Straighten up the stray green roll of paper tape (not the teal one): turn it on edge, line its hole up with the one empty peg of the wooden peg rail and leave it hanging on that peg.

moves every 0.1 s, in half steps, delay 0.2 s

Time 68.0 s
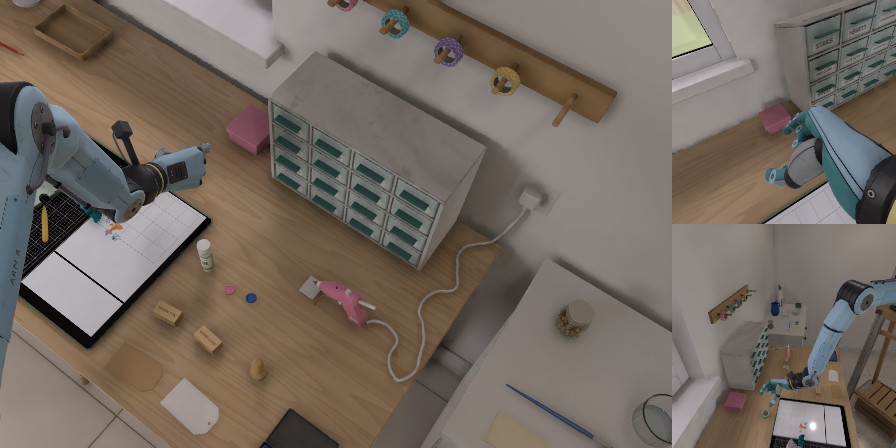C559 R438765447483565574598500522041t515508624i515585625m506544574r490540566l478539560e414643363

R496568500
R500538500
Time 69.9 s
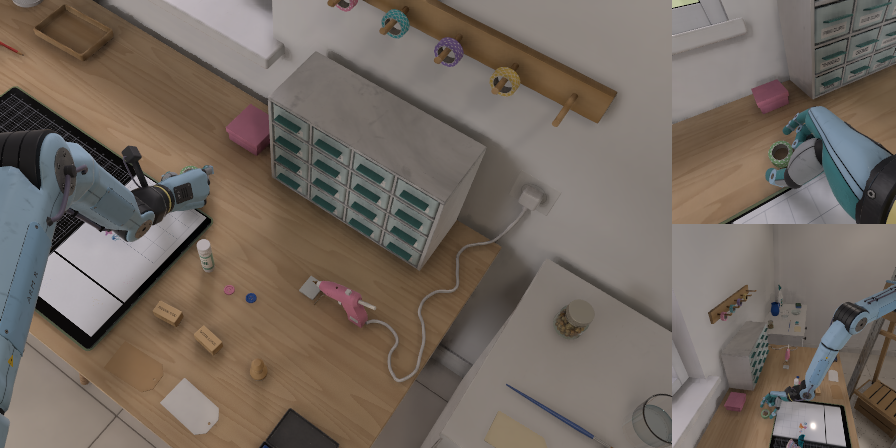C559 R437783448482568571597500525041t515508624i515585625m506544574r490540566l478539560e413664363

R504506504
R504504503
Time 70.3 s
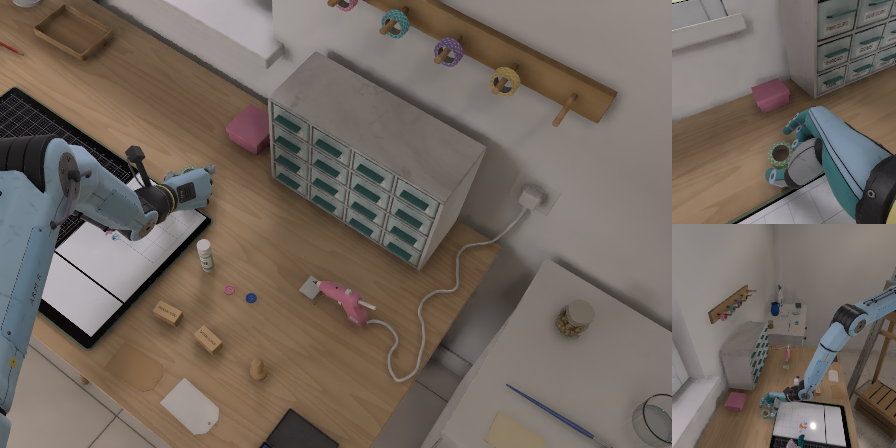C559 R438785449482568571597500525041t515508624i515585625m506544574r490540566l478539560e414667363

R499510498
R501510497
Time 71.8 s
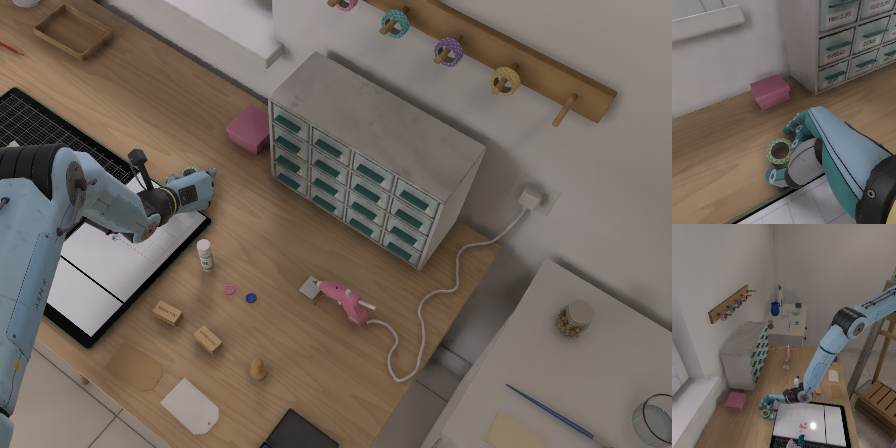C559 R438788450482568571597500525041t515508624i515585625m506544574r490540566l478539560e415670362

Rt499504500i500495500
Ri500495500
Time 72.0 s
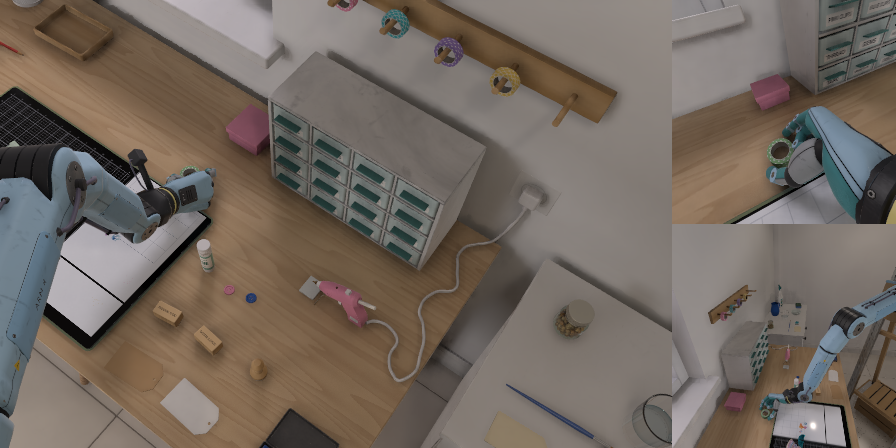C559 R438788450481568571597500525036t516512624i515580625m506544574r490540566l478539560e415670362

Rt499504500i500495500
Rt499504500i500495500
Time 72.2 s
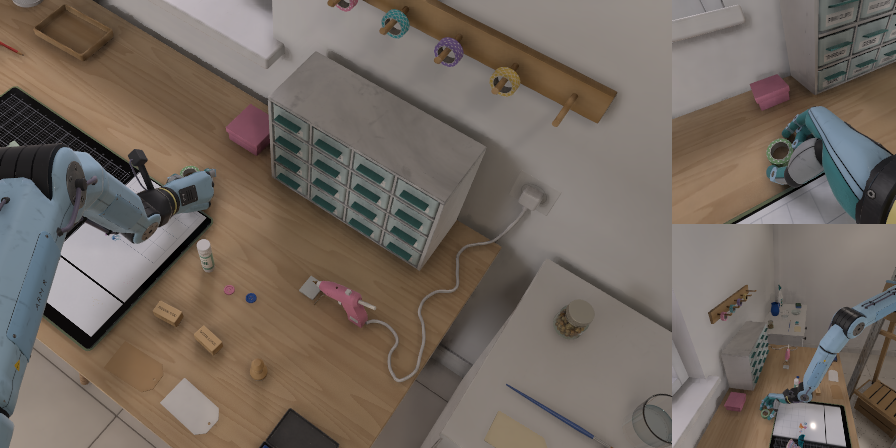C559 R438788450481568571597500525033t516513624i515578625m506544574r490540566l478539560e415670362

Rt499504500i500495500
Rt499505500i500495500
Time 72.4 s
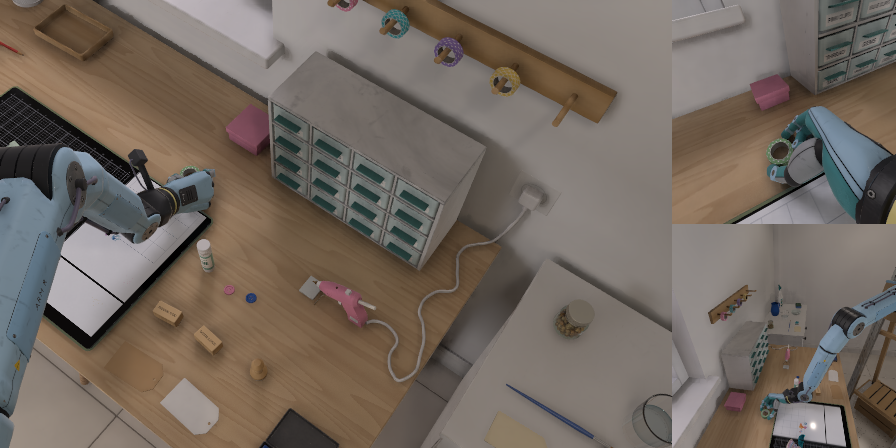C559 R438788450481568571597500525030t516514624i515575625m506544574r490540566l478539560e415670362

Rt499505500i500495500
Rt499502500i500498500
Rt500507499i501493499m500500499r500501498l501500499
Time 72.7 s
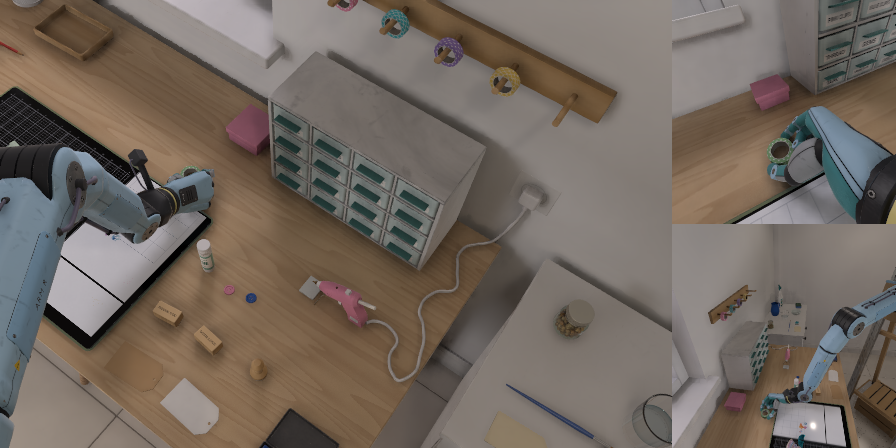C559 R438788450481568571597500525027t516516625i515572625m506544574r490540566l478539560e415670362

Rt500513498i501488497m500500497r500500497l501500497
R499496498t500510498i501490498
R499486498t499506499i500495499m500500497r500500497l501500497
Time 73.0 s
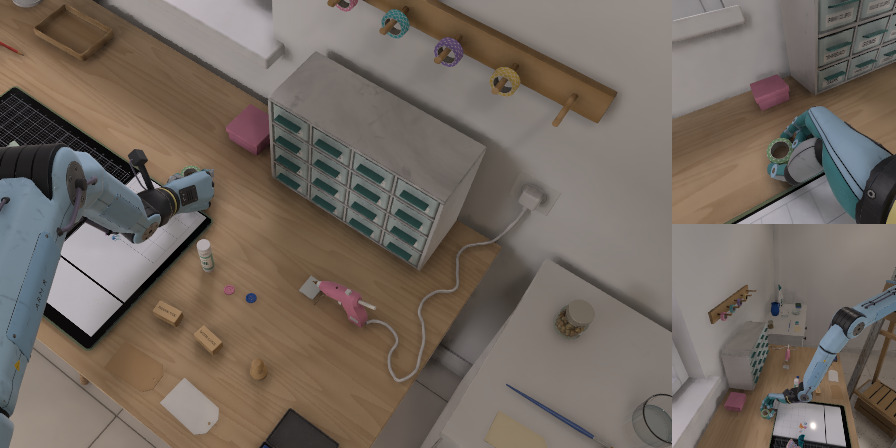C559 R438788449482568571597500525026t516517625i515571626m506544574r490540566l479539559e415670362

R499472498m500500497r500500497l501500497
R501454493504500503500t500506499m500500497r500500497
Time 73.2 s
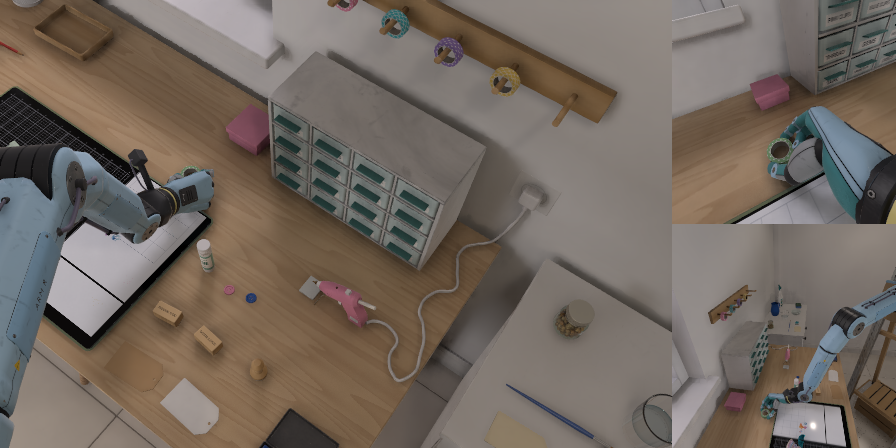C559 R438788449482568571597500525025t516518625i515571625m506544572r490540564l479539557e415670362

R503442487508500503500i501494499m500500497r500501497l500501498
R505436479515502504500
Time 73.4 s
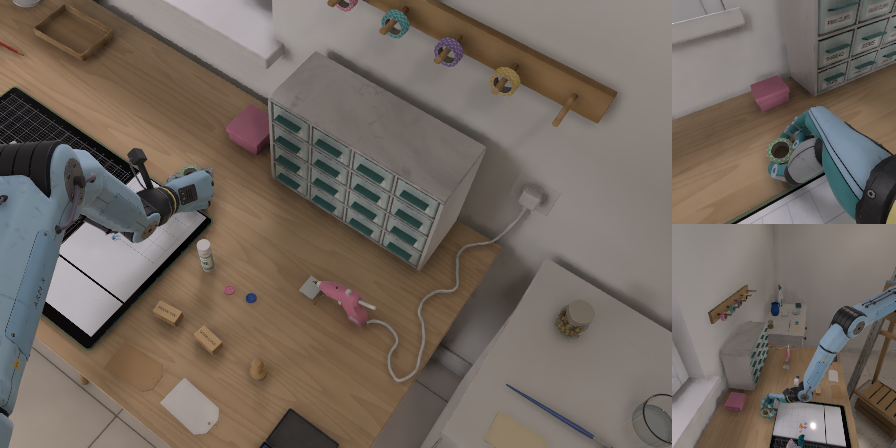C559 R438786449482568571597500525025t515517624i515571625m506544570r490540562l479539556e415668363

R506436472521502505500m500500497l500501499e518450504
R506444472519500506500m500501498r500501499l500501499
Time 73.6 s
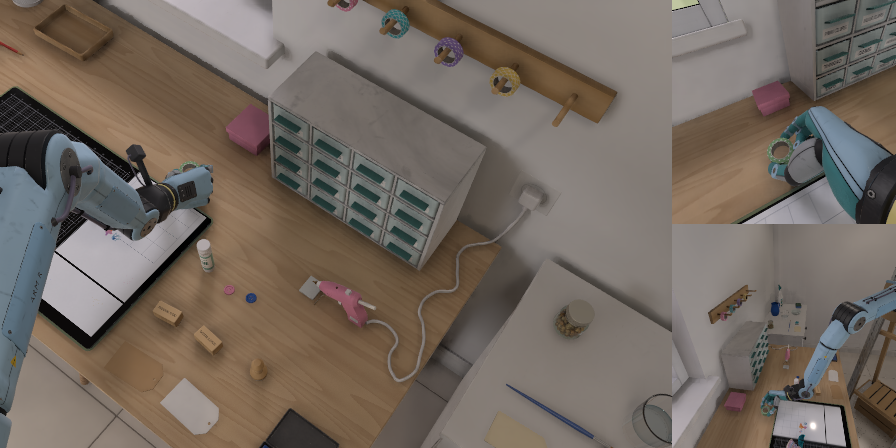C559 R438781449481566572597500525025t515517624i515571625m506544568r490540560l479539554e415663363

R505454475513500504500t501508499i501492498m500501498r500501498
R501472484t501509499i501490498m500501498l500501498
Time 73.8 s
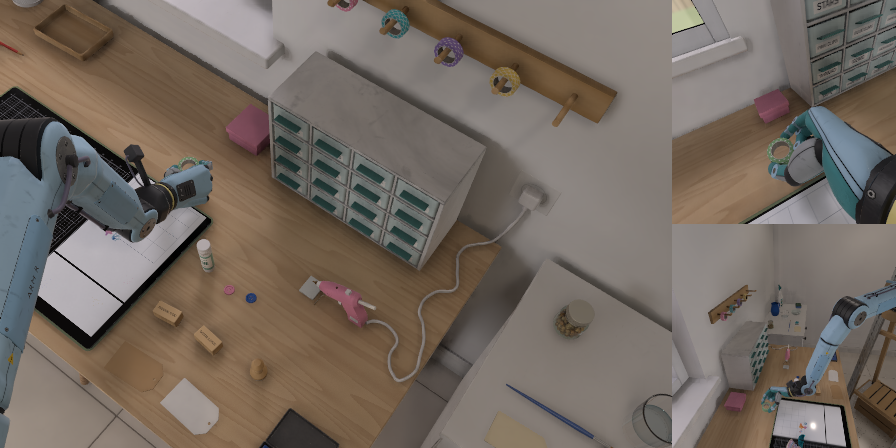C559 R439775446481562576597500525025t515517624i515571625m506544567r490541559l479540554e416658364

Rt501506500i500494499r499501498
Ri500495499
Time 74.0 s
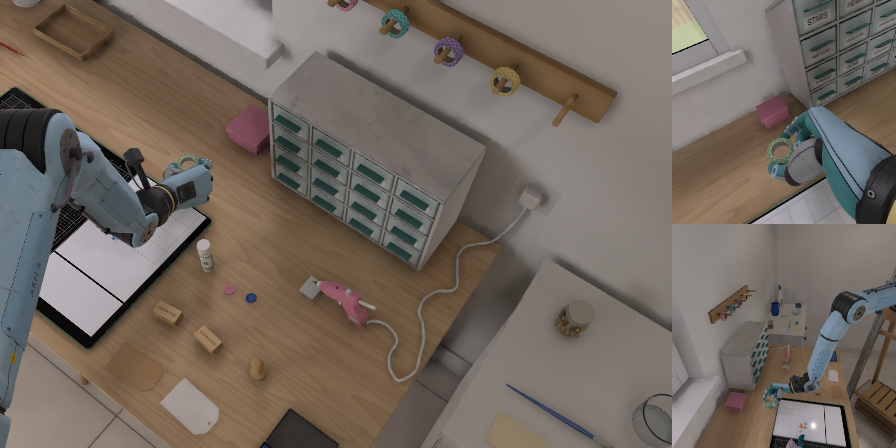C559 R439770444480558579597500525025t515517624i515571625m506544565r490541558l479541553e418654364

Rm500500501r500501500l500500501
Rt501506499
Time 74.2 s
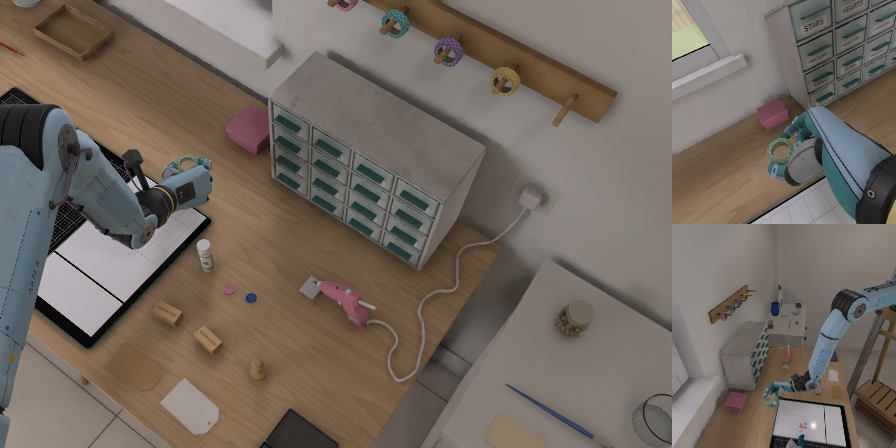C559 R439769443480557580597500525026t515517624i515571625m506545564r490542557l478541552e418653364

R502494499
R501482497500506504500
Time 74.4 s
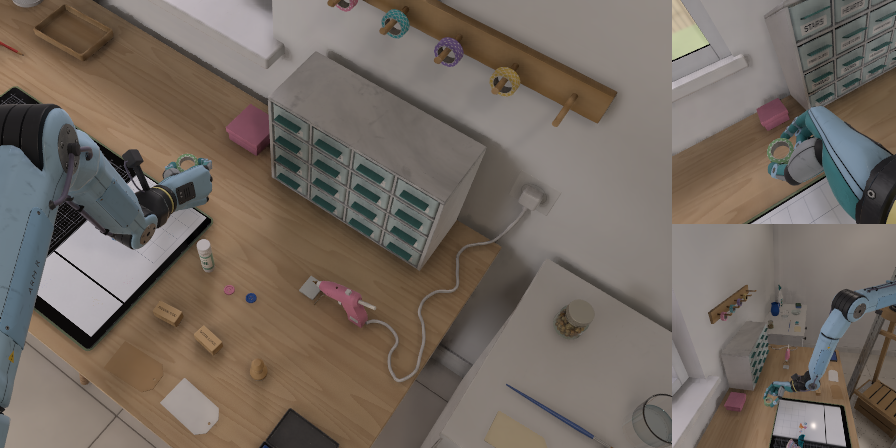C559 R439769443480557580597500525026t515517625i515571625m506545564r490542557l478541552e418653364

R503464496498514510500
R507442492497526517500e505436497
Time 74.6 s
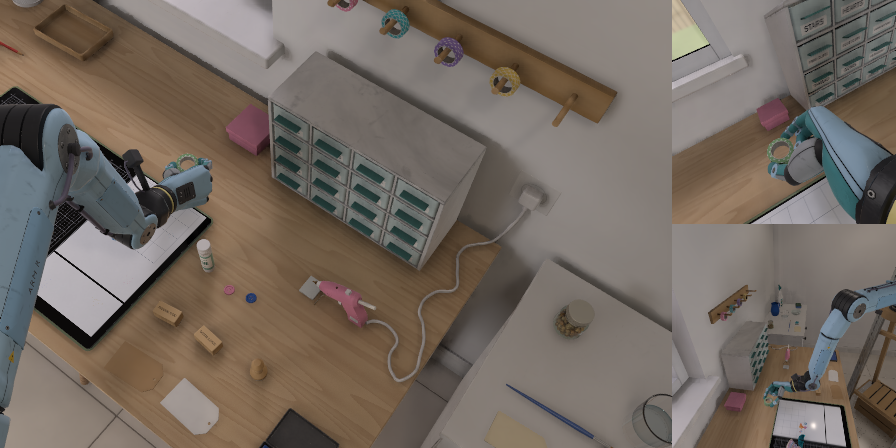C559 R440769443480557580597500525026t516517624i515571625m506545565r490542557l478541552e418653364

R516426487497534521500e508418494
R527416482498540523500i501493499e517406489
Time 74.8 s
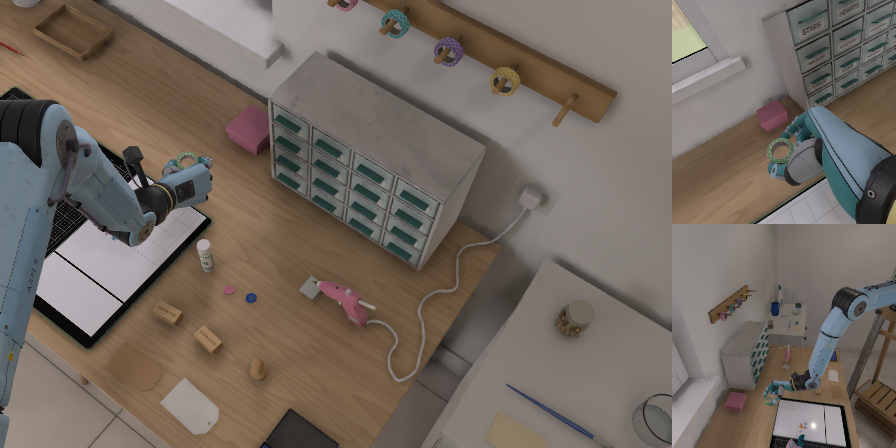C559 R440766443481557580598503521026t516517624i515571625m506545565r490542557l478541553e418650364

R534414478497544526500t500508499i501492499
R542416472499544530500t500509499i501491498m500500499l500500499
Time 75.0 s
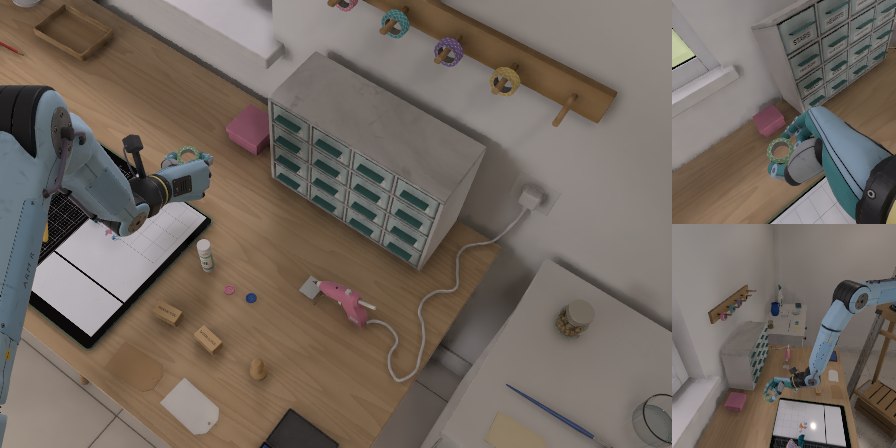C559 R441760443486556581599510511026t516517624i515571625m506545565r490542557l478541553e418642363

R549418468501546529500t500511499i502489498r499501499
R557422467501546529500t501512498i502488497m500500498
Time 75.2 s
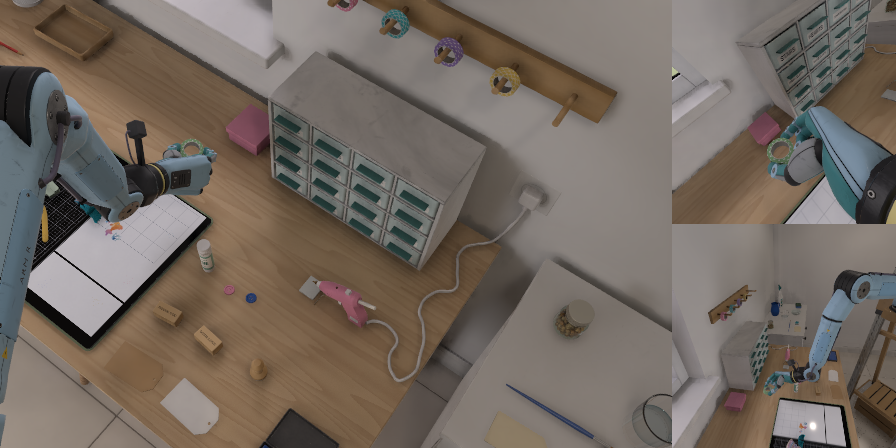C559 R445753441492556583598518497026t516517624i515571625m506545565r490542557l478541553e420634362

R559426466502546530500t501514498i502487497e545418470
R565428465504546529500r500500499
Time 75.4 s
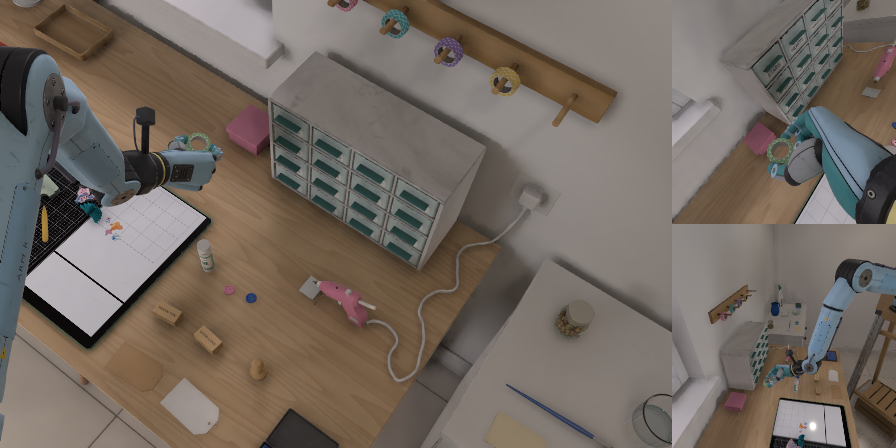C559 R450745438499555583595527483025t516517624i515570625m506545564r490543557l478541552e423625360

R568430461506546529500l501500499
R570432462507544528500
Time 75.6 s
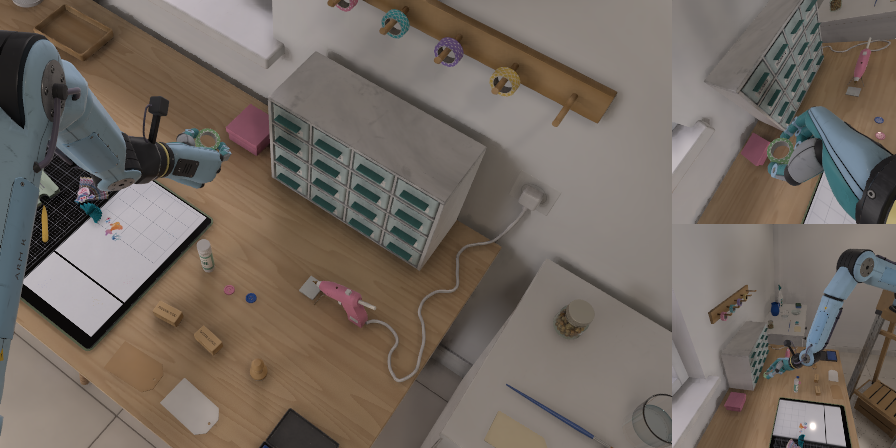C559 R455738435506555583588536470025t516518624i515570625m506545563r489543557l478541552e426617357

R574432460508544529500
R578436458510544529500
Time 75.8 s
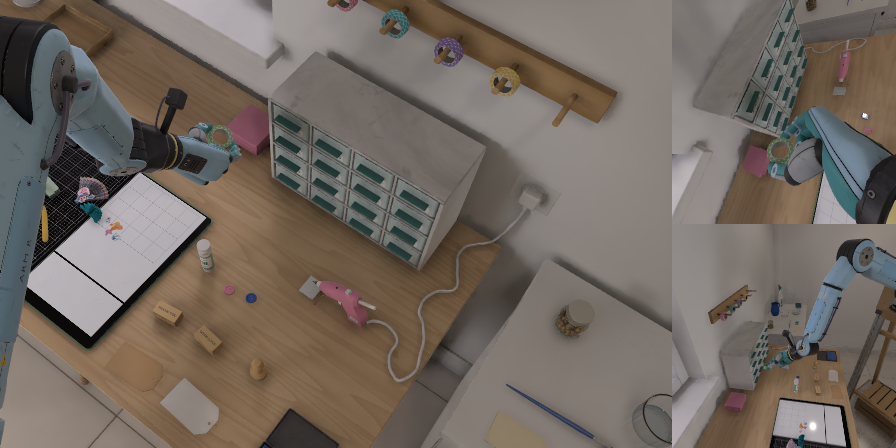C559 R462732432513554583580544458025t516518624i515570625m506545563r490543556l478541551e431611354

R579436458510546529500e566444453
R581438457512546528500t501511498i501489498e570450451
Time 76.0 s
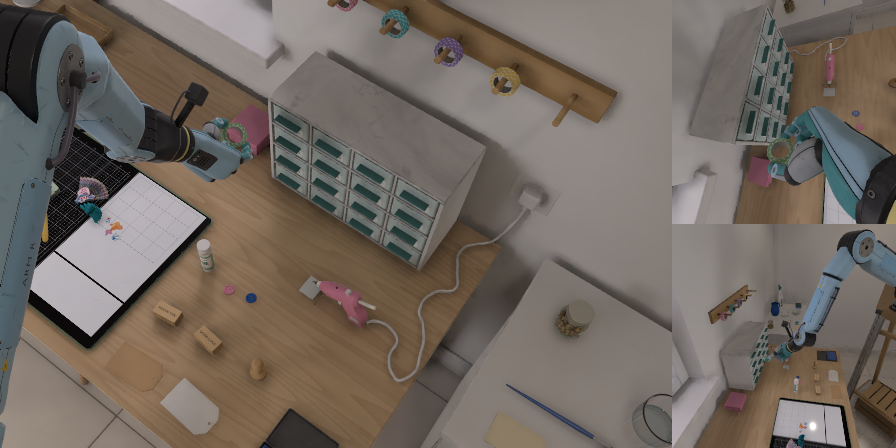C559 R469726428520554582568552449025t516518624i515570625m506545563r490543556l478541551e435604351

R584438458512544528500t501513498i502488497
R584442458514544527500t501514498i502487497
